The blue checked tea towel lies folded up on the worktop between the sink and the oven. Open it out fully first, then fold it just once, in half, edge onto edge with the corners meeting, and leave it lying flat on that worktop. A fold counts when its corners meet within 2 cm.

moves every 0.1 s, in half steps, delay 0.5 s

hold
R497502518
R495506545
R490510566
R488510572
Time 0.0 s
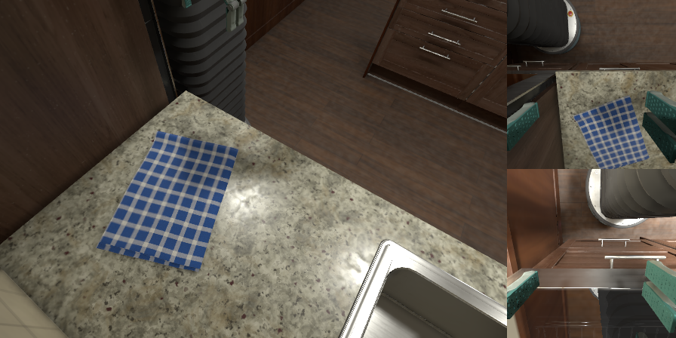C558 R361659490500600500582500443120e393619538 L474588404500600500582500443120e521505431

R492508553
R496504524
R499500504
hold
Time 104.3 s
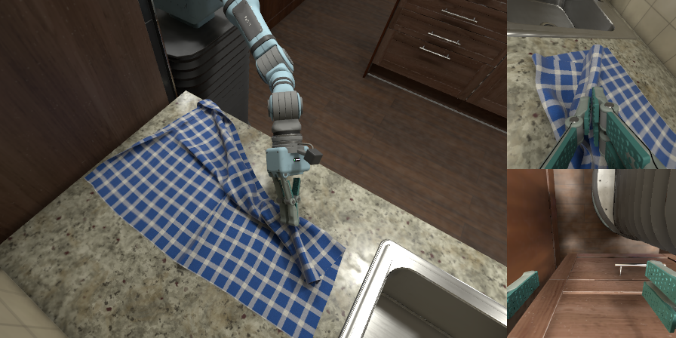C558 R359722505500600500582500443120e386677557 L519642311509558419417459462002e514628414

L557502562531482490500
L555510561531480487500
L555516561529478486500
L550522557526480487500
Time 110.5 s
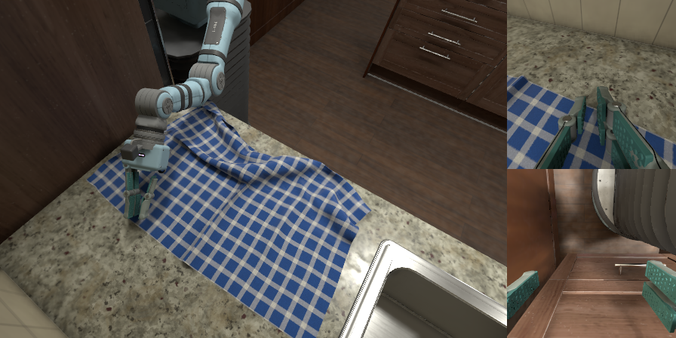C558 R359722505500600500582500443120e386677557 L437646315485557419402500519014e466638412

L500514500
L500508503
L499504502
L500504500
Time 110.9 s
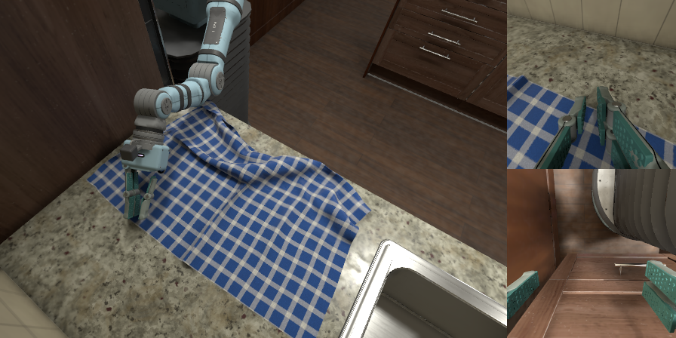C558 R359722505500600500582500443120e386677557 L437647315485557419402500518014e466639412

L500504500502502501500
hold
hold
L498506496498500499500
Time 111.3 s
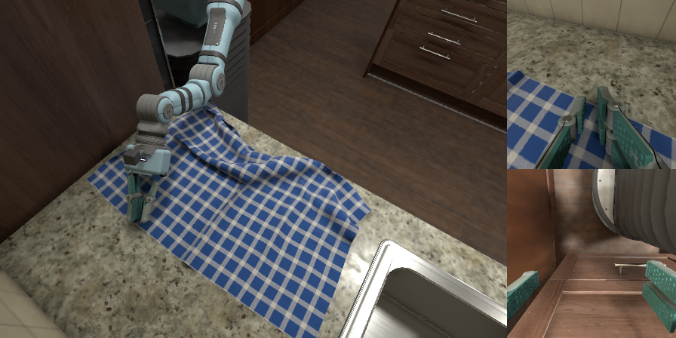C558 R359722505500600500582500443120e386677557 L437650315485557419402500518014e466640413

L494508488
L488508482496498499500
L484508474492498501500
L480508469489500502500
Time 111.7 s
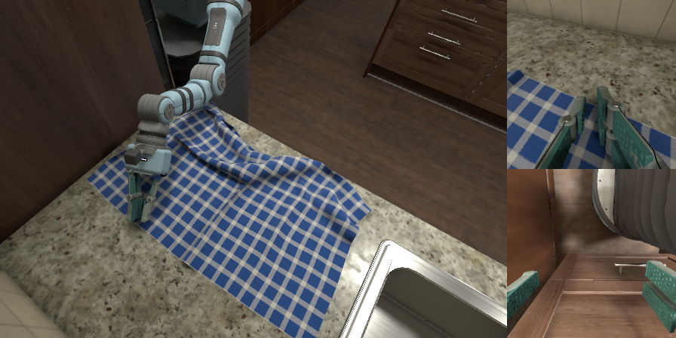C558 R359722505500600500582500443120e386677557 L437650315484557419402499519014e467640412

L478508468487500501500
L480508469487500501500
L480508469489500502500
L482508470489500502500
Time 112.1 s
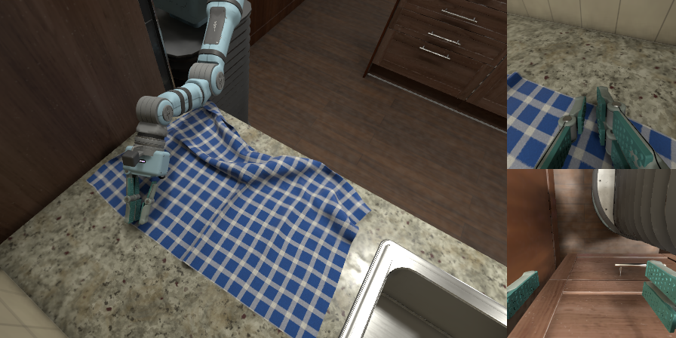C558 R359722505500600500582500443120e386677557 L435650313485554417402500518013e464638412

L484508474489500502500
L489508485
L495506494
hold
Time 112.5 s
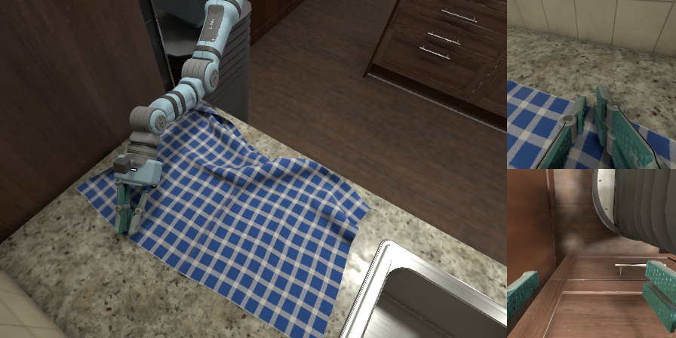C558 R359722505500600500582500443120e386677557 L431650306484546413402500518012e461633411

hold
hold
R500498500 L501502498
R500490500e500490500 L501494498e500488500
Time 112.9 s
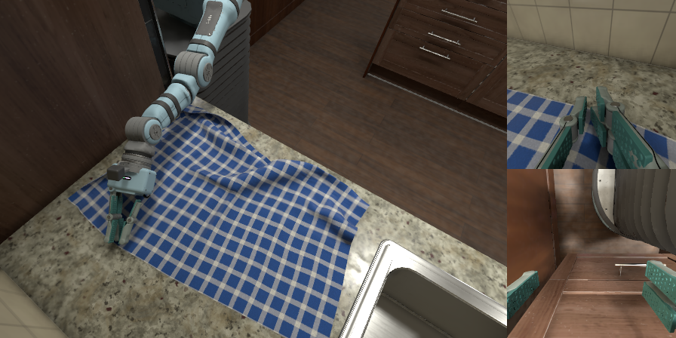C558 R359722505500600500582500443120e386677557 L428650302484541410402500518011e458629410

R501478498e500476500 L501482498e500474500
R498466499e501464498 L501466498e500462500
R500456500e498460499 L502456501e500458500
R500448500e496458499 L502446501e501458498
R500450500e497458500 L500448500e500458500
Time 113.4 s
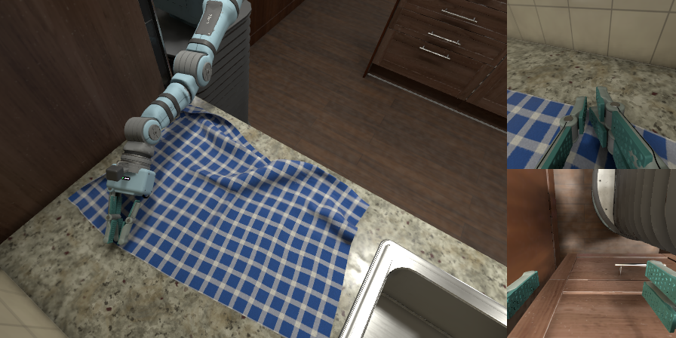C558 R359722505500600500582500443120e386676557 L428650302484541410402500518011e458628410

R500456500e500458500 L500456500e500458500
R500460500e500458500 L500462500e500460500
R500460500e500458500 L500460500e500460500
R500458500e500458500 L500458500e500460500
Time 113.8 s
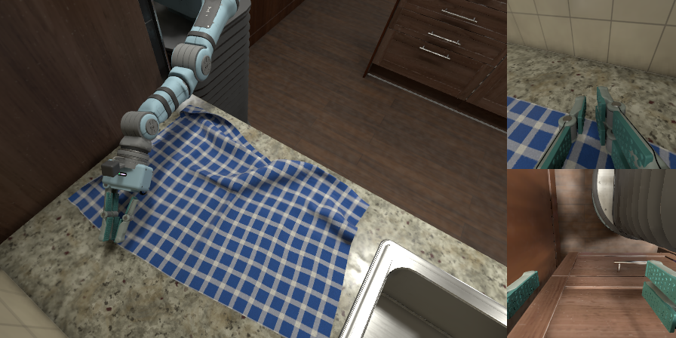C558 R359713505500600500582500443120e386668557 L428642302484541410402500518014e458620410

R500462500e502458501 L500460500e500460500
R500462500e500458500 L500460500e500460500
R500458500e500458500 L500458500e500460500
R500458500e500458500 L500460500e500462500
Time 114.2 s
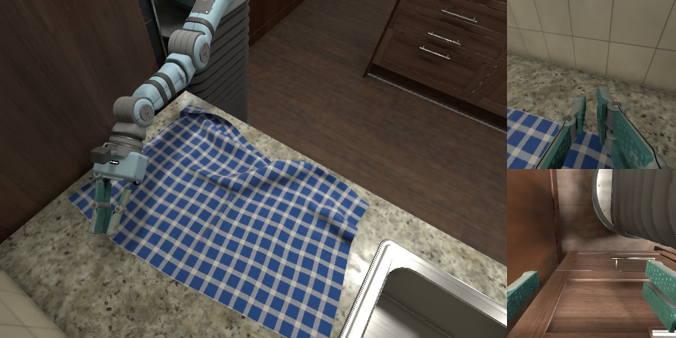C558 R359703505500600500582500443120e386659557 L428632302484541410402500518014e458610410

R500460500e500458500 L502460501e500462500
R500460500e502458501 L502460501e500460500
R500460500e502456501 L500458500e500458500
R500458500e502456501 L500456500e500456500
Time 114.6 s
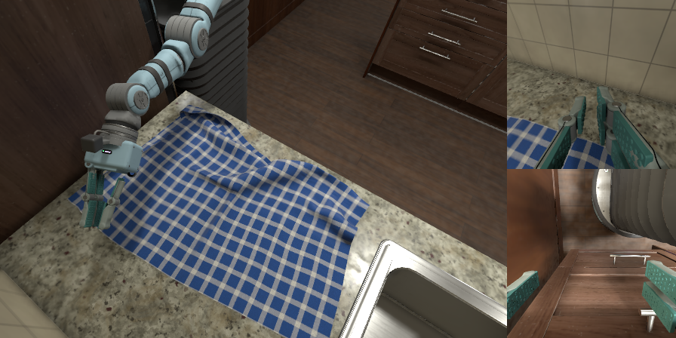C558 R359695505500600500582500443120e386650557 L428623302484541410402500518014e458601410

R502460501e502456501 L499458502e500458500
R500466500e503456502 L499466502e500460500
R499476502e504462501 L500476500e500464500
R499488502
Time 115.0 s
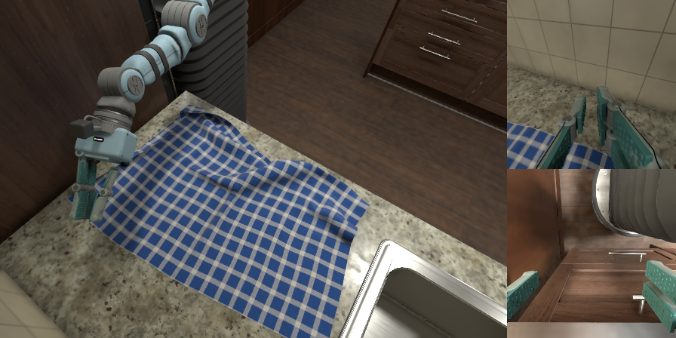C558 R359686505500600500582500443120e386641557 L428615302484541410402500518014e458593410

L500498500
hold
hold
hold
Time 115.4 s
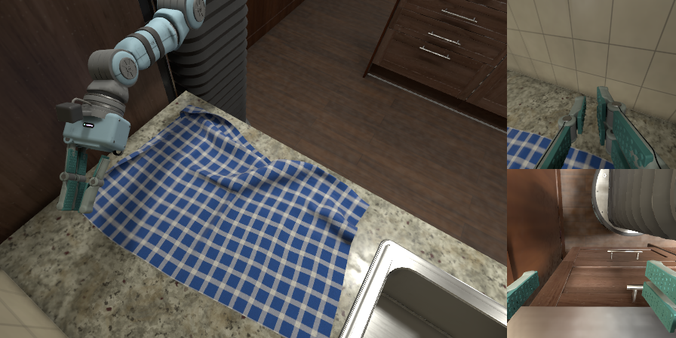C558 R359678505500600500582500443120e386632557 L428607302484541410402500518014e458584410

L507502515511496508500
L513506531525492517500
L515510537531492522500
L514510536531492522500
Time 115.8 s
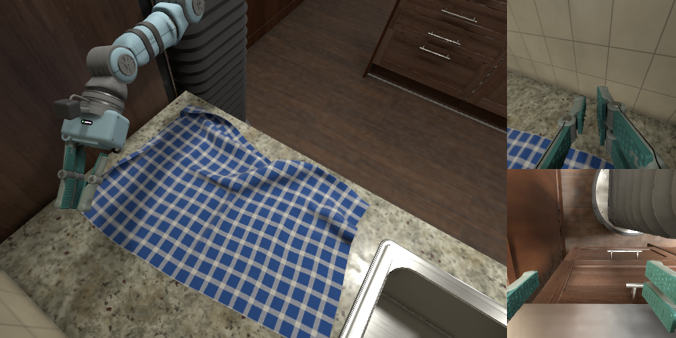C558 R359677505500600500582500443120e386632557 L428606302484541410402500518014e458584410

L512510535532490520500
L512512535532490520500
L513512534532490520500
L513512534532490517500
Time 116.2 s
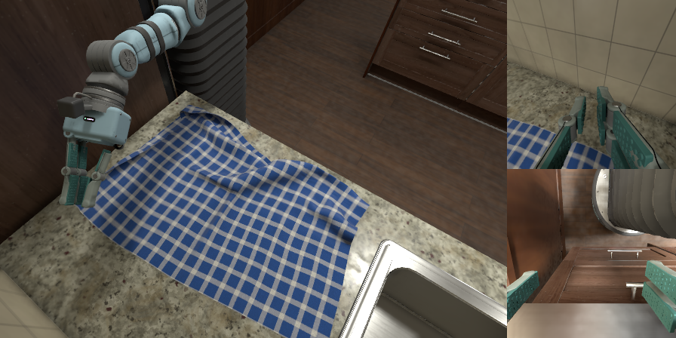C558 R359677505500600500582500443120e386632557 L429607306483550415401491514014e461588411

L513510534532490517500
L513510534533488518500
L515510535535486517500
L513512534534486514500
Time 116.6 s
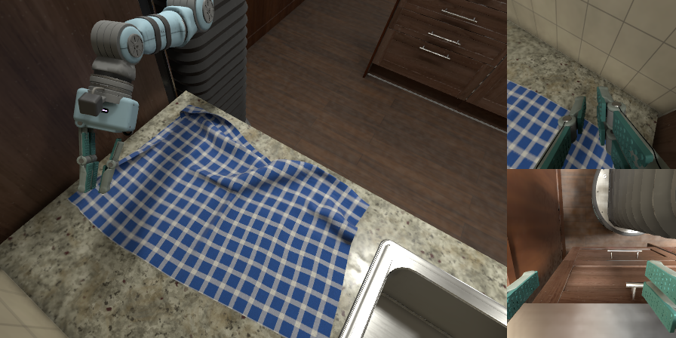C558 R359677505500600500582500443120e386632557 L432610313480565426404474503014e464588410

L514512536534486514500
L515512537534484514500
L515512537531482512500
L515514542531480512500
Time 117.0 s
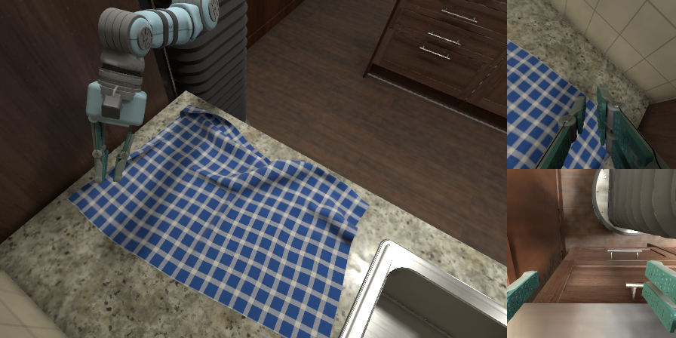C558 R359677505500600500582500443120e386632557 L435612320476577441408462488014e467586409

L518516547529476515500
L519518550526474516500
L519520553521472515500
L520522555520470514500
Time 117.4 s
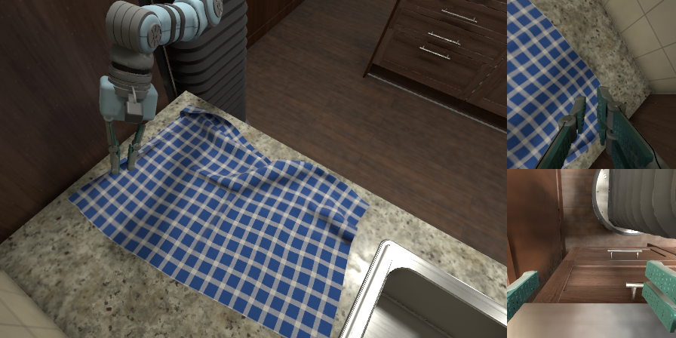C558 R359677505500600500582500443120e386632557 L438614328474586457415458468014e469584407

L520524558518470513500
L522524559517468514500
L524524560515466513500
L521522561516468511500
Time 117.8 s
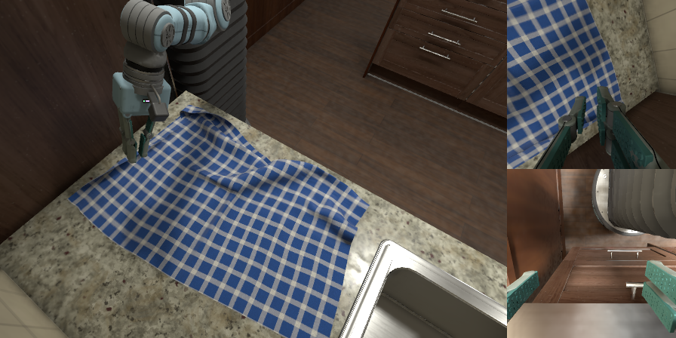C558 R359677505500600500582500443120e386632557 L441618338471590468427457446014e476591409

L521522561516468511500
L520524558515466510500
L520524558517466507500
L519522560520468507500
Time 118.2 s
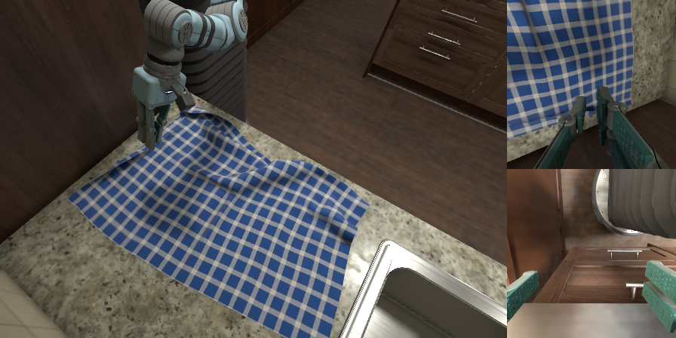C558 R359677505500600500582500443120e386632557 L446622350469590470447458427014e487602415

L519520557521468505500
L520522558522468503500
L520522555522468503500
L518522554520468502500
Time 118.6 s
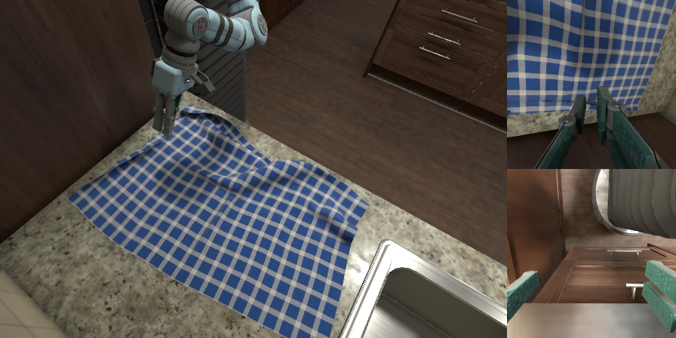C558 R359677505500600500582500443120e386632557 L451628364470591471473463411014e498607422

L517530549519472501500
L514542539517476497500
L508554523515486493500
L501558508513496492500
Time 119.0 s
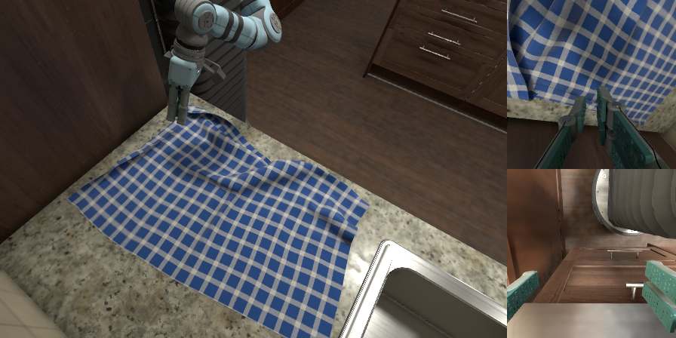C558 R359677505500600500582500443120e386632557 L454632375473593476494474404014e506609427

R500500500 L499538502507500493500
L500512500
hold
L500498500500500500500
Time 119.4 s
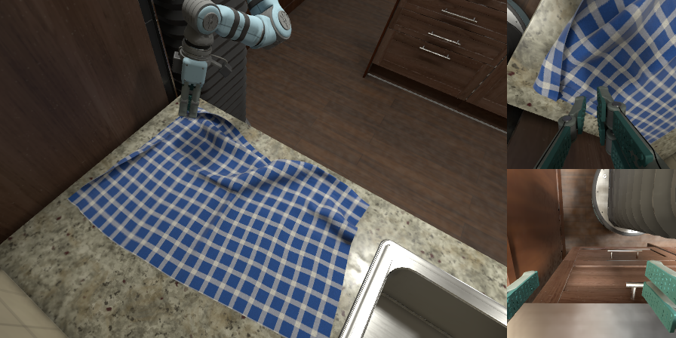C558 R359677505500600500582500443120e386632557 L458639384477596482513485402014e509612431

hold
L500502500
L500510500504500501500
L501518498506500502500
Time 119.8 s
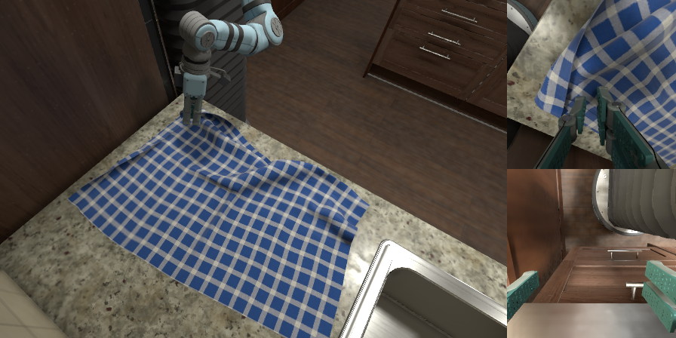C558 R359677505500600500582500443120e386632557 L458646384481597487513489401014e506615432

L500522497508500503500
L501524498509500501500
L500516500
L500510500
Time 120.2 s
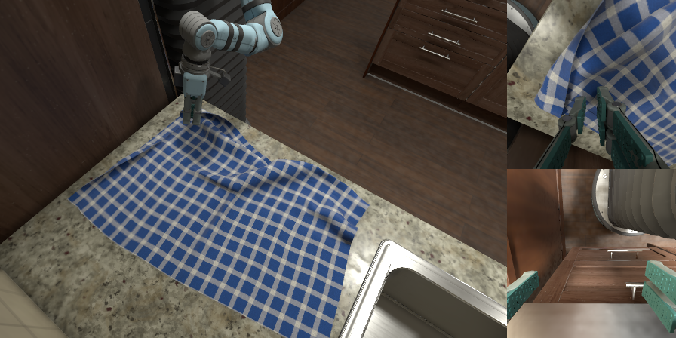C558 R359677505500600500582500443120e386632557 L458646384481597487513490401014e505615432

R500500500
L500504500
hold
hold
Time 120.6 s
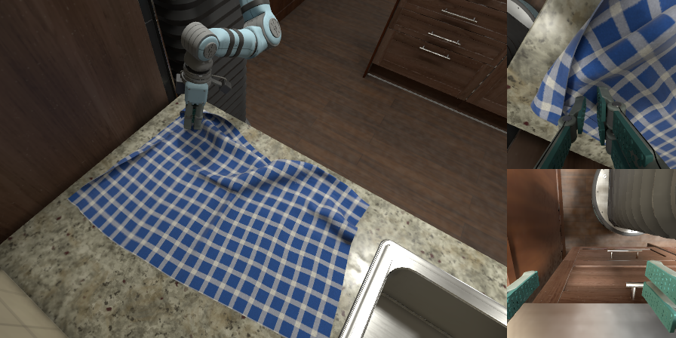C558 R359677505500600500582500443120e386632557 L458651384480598493513496401014e504615432

L499506504502500501508
L499506509503500500516
L499508509
L498508506503500502509
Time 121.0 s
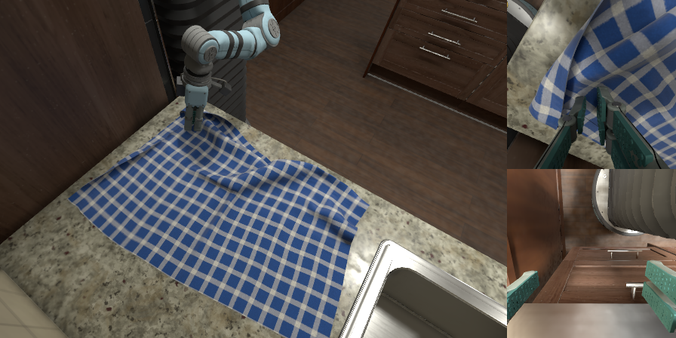C558 R359677505500600500582500443120e386632557 L458651384480598493513495401014e504616432

L499508509
L499508509504500501508
L499508509
L499508509502500501509
L499508512502500501500
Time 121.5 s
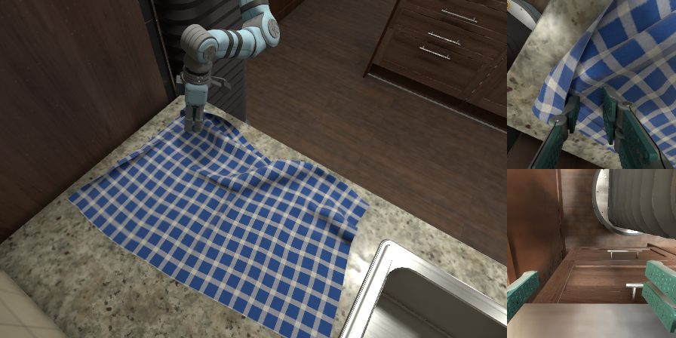C558 R359677505500600500582500443120e386632557 L457651385480598493513496401032e504616433

L499508512503500500508
L498508510
L499508509503500502508
L499508509
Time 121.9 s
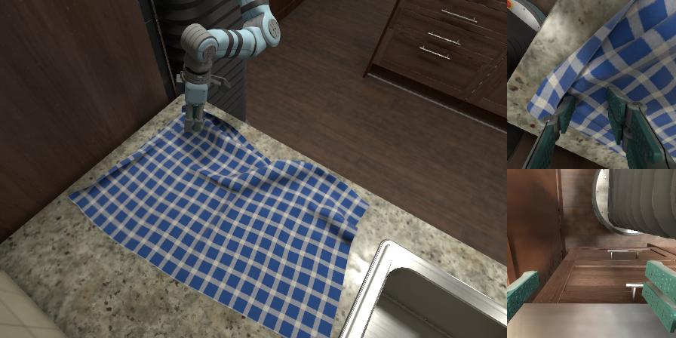C558 R359677505500600500582500443120e386632557 L457652387480598495513497401047e504616434

L499508509502500501508
L499508512
L499506512503500500507
L498508510
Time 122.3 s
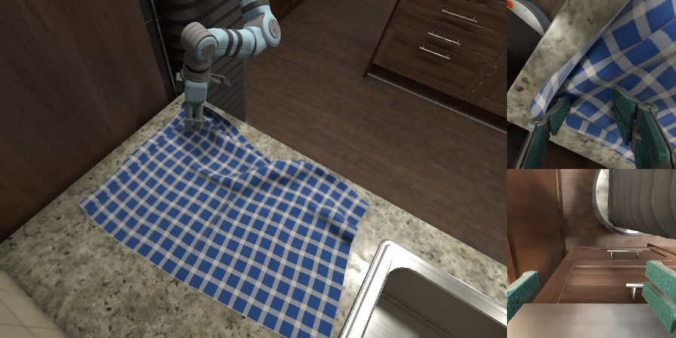C558 R359677505500600500582500443120e386632557 L457652389480598495513498401066e505617435

L499506509502500501507
L498508510
L498508510502500501508
L498508510
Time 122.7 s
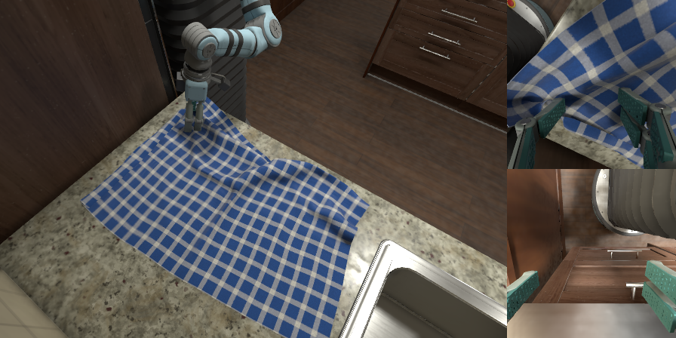C558 R359677505500600500582500443120e386632557 L457653391480598495513498401079e505618436

L499506509502500501508
L498508510
L496508509501500498508
L496508509
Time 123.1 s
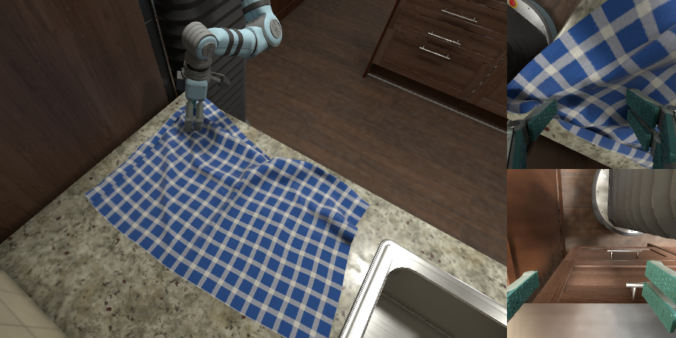C558 R359677505500600500582500443120e386632557 L456654393479598496513498401094e506618437

L497508508
L498506506502500501500
hold
hold
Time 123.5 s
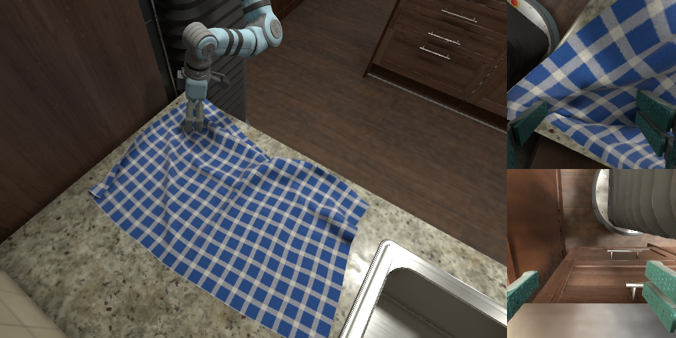C558 R359677505500600500582500443120e386632557 L456655395479598496513499401111e505619439

hold
hold
L500500503
L501492506
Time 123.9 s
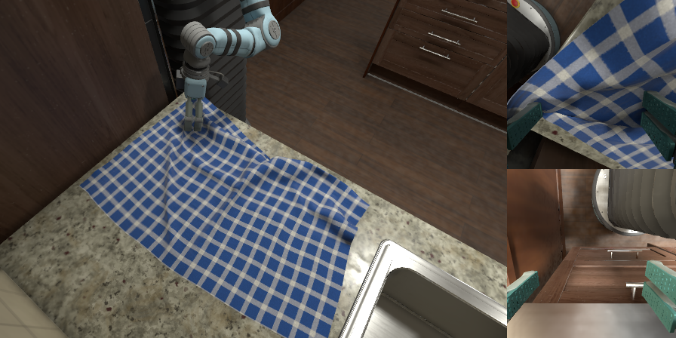C558 R359677505500600500582500443120e386632557 L455656396480598496513498401116e505620440

L501484516
L503476527
L505470531
L505464531
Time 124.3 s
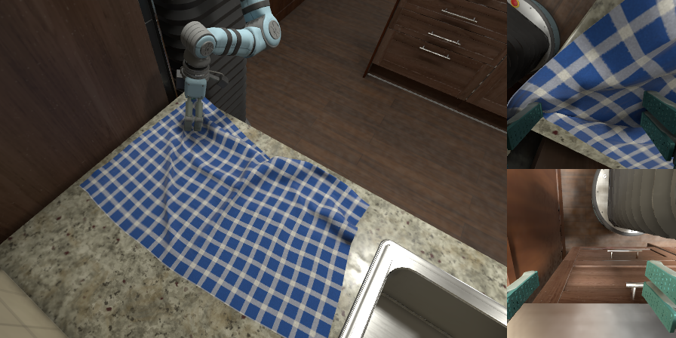C558 R359677505500600500582500443120e386632557 L455655396480598496513498401116e505620440

L503474519
L500490507
hold
hold
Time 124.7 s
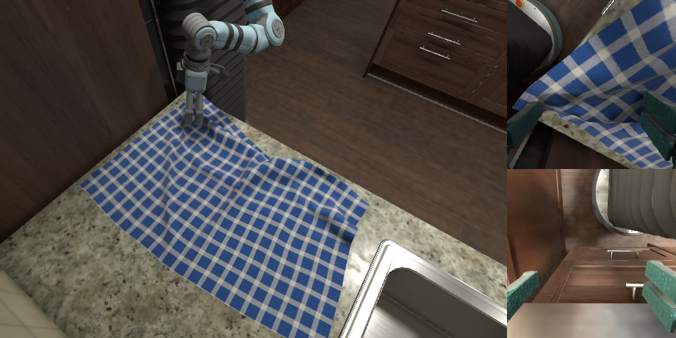C558 R359677505500600500582500443120e386632557 L456651401479598496513499401116e509619440

L500472503498500499500
L503446507
L504458505
hold
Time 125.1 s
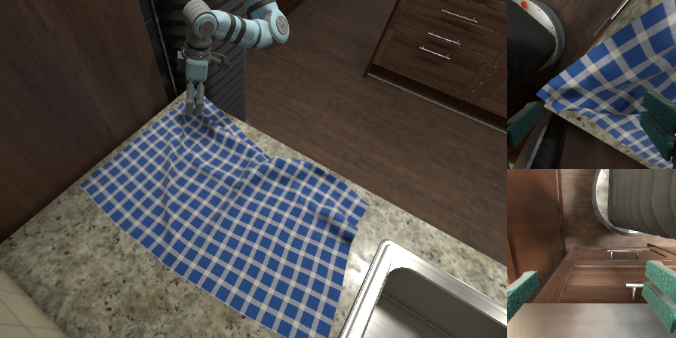C558 R359677505500600500582500443120e386632557 L456647403479598496513499401116e510617439

hold
hold
L498476479487504505460
L497452459474508509460
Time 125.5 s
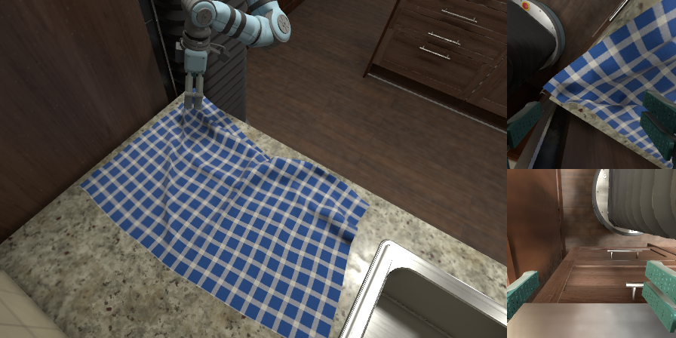C558 R359677505500600500582500443120e386632557 L457640404480598495513498401116e511614436

L496440446469512510460
L495440441467512509460
L491448443465510505460
L488456448464508502460
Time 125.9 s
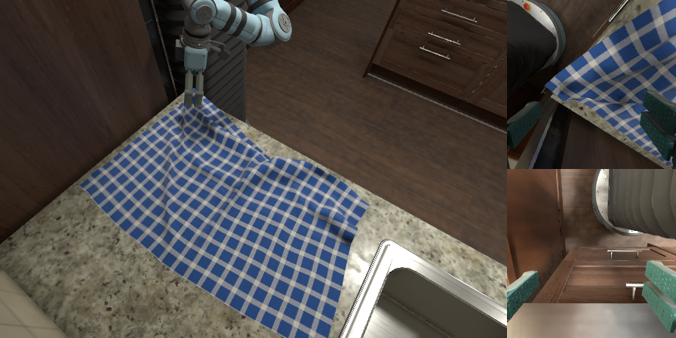C558 R359677505500600500582500443120e386632557 L456638402479597492512495401113e513613435

L482462446464508499460
L478466441465508498477
L473470437463506496500
L470476438462506498500
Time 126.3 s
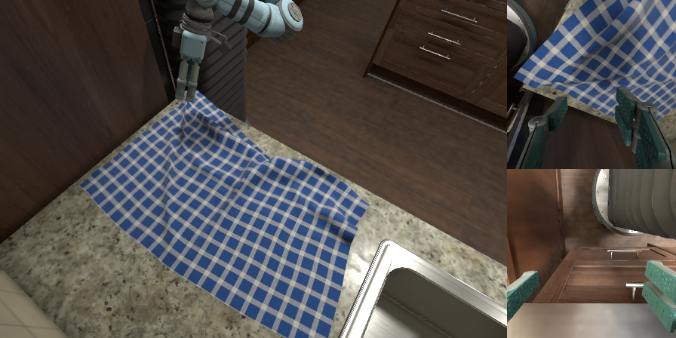C558 R359677505500600500582500443120e386632557 L456626391472592472505473404049e517605430

L468478431463508501500
L463478423463510504500
L461476419466510503500
L459474413469512503500
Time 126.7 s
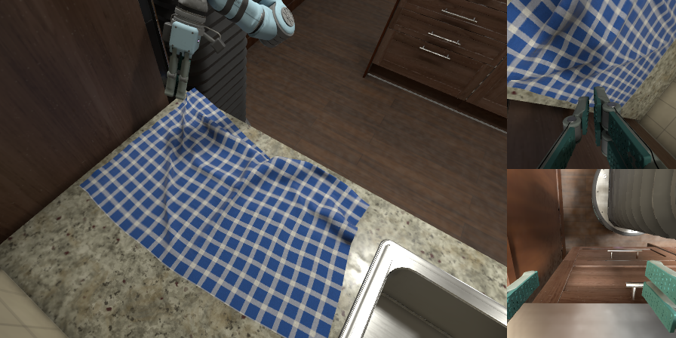C558 R359677505500600500582500443120e386632557 L451619378471583452499450413006e509609428

L458472410474512499500
L459472413478510497500
L457472414482510495500
L459472413484510491500
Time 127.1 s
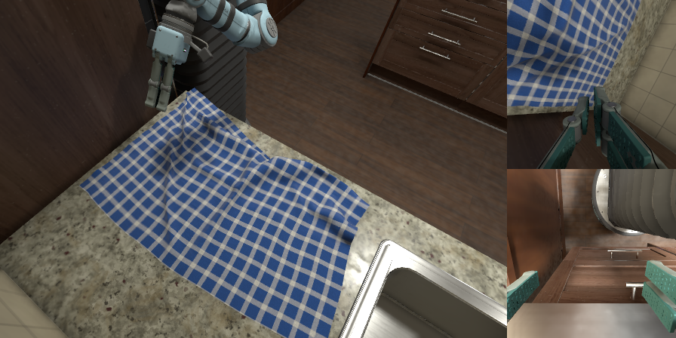C558 R359677505500600500582500443120e386632557 L444615363467569436494431428006e499613428

L459470413487510491500
L457472414487510491500
L459472415487510491500
L463474423487508491500
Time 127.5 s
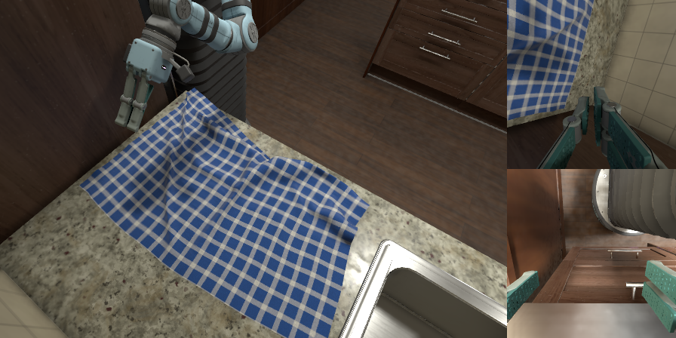C558 R359677505500600500582500443120e386632557 L435609343462561430486422439006e485611422

L478482455
hold
hold
L502500501497500500500
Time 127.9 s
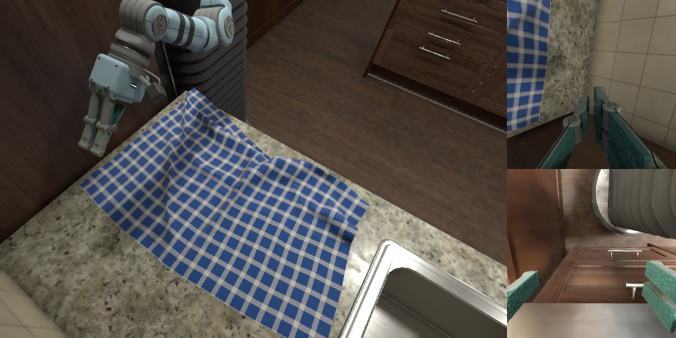C558 R359677505500600500582500443120e386632557 L426604324460558429476419447006e470598414

hold
hold
hold
hold
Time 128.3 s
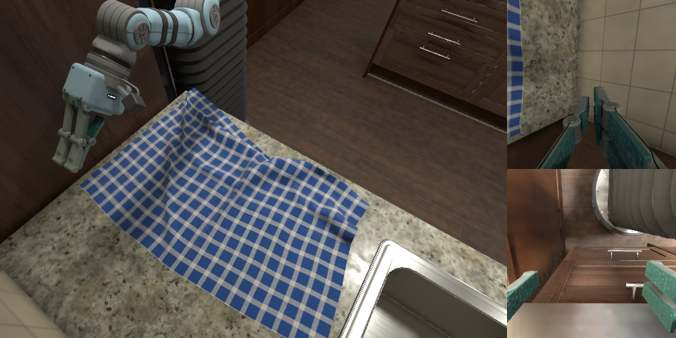C558 R359677505500600500582500443120e386632557 L423602319461557428473418450006e466593411

R500502500 L500502500
R500510500e500510500 L502510501e500512500
R500522500e500524500 L502522501e500524500
R502536501e500538500 L500536500e500538500
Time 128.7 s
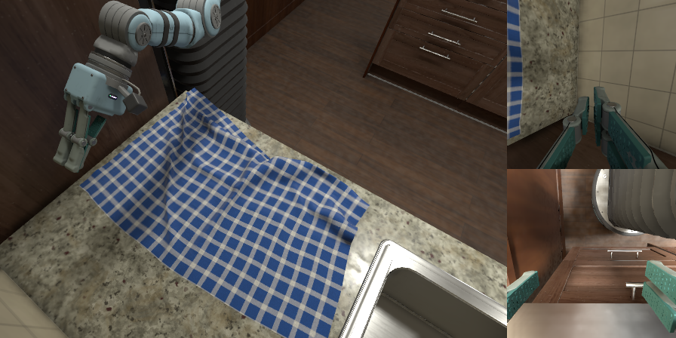C558 R359677505500600500582500443120e386632557 L423602318460556427473417451006e466593412

R500544500e500544500 L498544499e500544500
R500552500e503544500 L500550500e500548503
R500550500e503542500 L500548500e502546501
R502544501e502542501 L500544500e500544500
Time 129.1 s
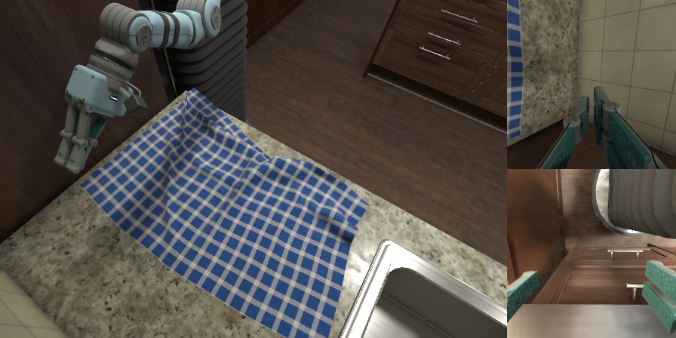C558 R359680505500600500582500443120e386634557 L423604319460556427473417451006e467595412

R500540500e500542500 L499542502e500542500
R500540500e500542500 L500542500e500542500
R500538500e498542499 L500538500e500542500
R500538500e500542500 L500538500e500542500
